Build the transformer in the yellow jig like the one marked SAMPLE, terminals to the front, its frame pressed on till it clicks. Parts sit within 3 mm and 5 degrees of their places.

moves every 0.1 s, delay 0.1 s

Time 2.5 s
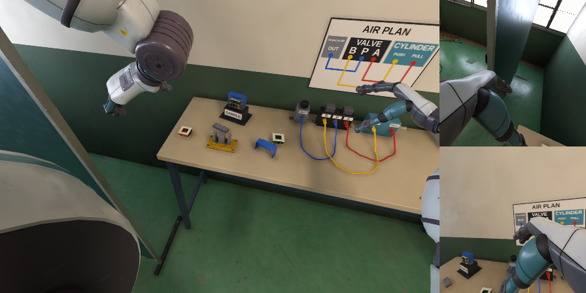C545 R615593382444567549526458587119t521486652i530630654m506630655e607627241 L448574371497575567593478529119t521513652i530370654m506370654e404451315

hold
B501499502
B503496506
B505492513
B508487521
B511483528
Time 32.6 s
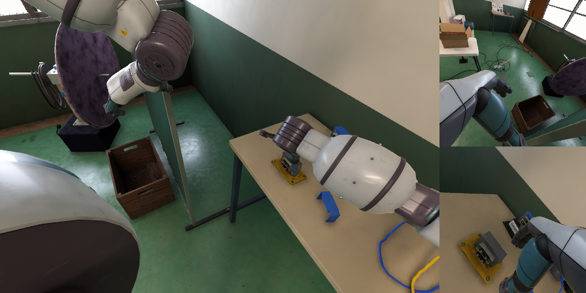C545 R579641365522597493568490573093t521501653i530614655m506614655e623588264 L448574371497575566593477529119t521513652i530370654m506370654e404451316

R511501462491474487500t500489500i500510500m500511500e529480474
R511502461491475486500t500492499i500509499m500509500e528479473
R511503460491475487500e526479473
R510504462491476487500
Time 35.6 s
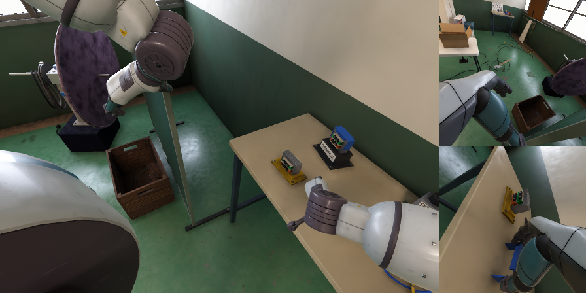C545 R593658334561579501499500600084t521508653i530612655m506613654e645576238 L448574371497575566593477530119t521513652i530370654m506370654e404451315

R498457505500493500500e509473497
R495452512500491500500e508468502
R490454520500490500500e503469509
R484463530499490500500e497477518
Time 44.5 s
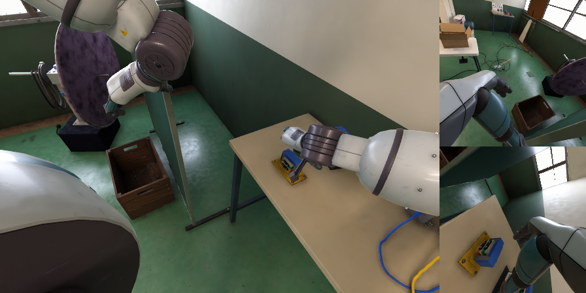C545 R575628367554580527455501589119t521486652i530630654m506630655e640556257 L449574371497575567593477529119t521513652i530370654m506370654e405451315

R511499462
R508500472
R506502481
R503502490
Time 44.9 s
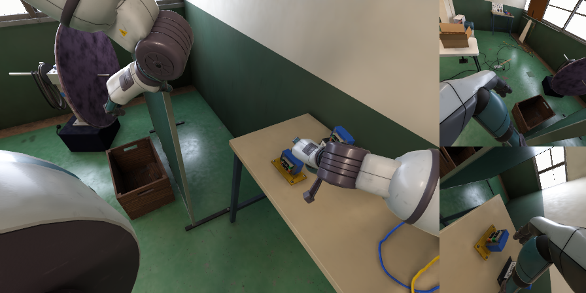C545 R579628353554580527455500589119t521486652i530630654m506630655e647556245 L448574371497575567593477529119t521513652i530370654m506370654e404451316

hold
hold
hold
hold
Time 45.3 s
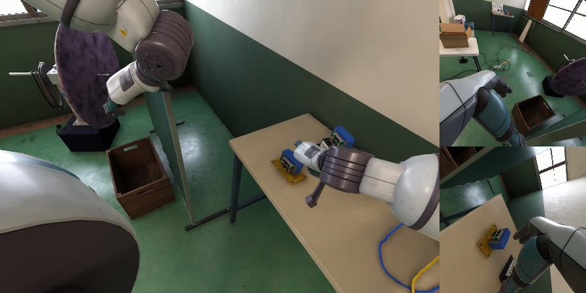C545 R579628351554580526455501589119t521486652i530630654m506630655e648556242 L448574371497575566593477530119t521513652i530370654m506370654e404451315

hold
hold
R500499500
hold
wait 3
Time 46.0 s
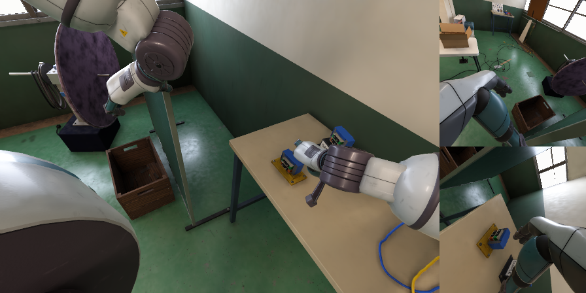C545 R579628351554580526455501589119t521486652i530630654m506630655e648556243 L448574371497575566593477530119t521513652i530370654m506370654e404451315

hold
hold
hold
hold
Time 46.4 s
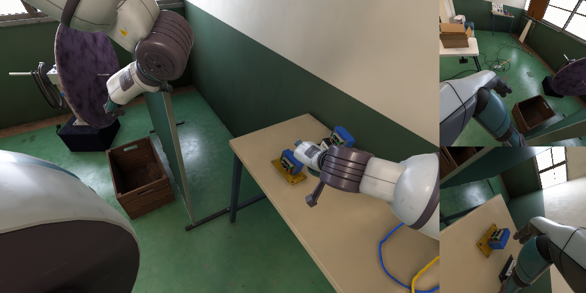C545 R579628351554580526455501589119t521486652i530630654m506630655e648556243 L448574371497575566593477530119t521513652i530370654m506370654e404451315

hold
hold
hold
hold
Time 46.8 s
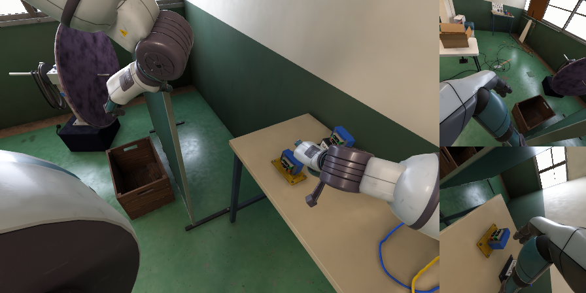C545 R579628351554580526455501589119t521486652i530630654m506630655e648556243 L448574371497575566593477530119t521513652i530370654m506370654e404451315

done
